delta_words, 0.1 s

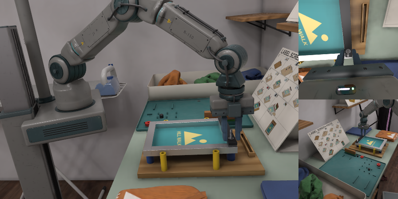R 203 355 661, 0 100 0, 100 0 -8, 25. Base. Camera 1256, -3 32 95, 99 10 0

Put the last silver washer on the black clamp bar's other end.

R up 17 away 2 B500500500
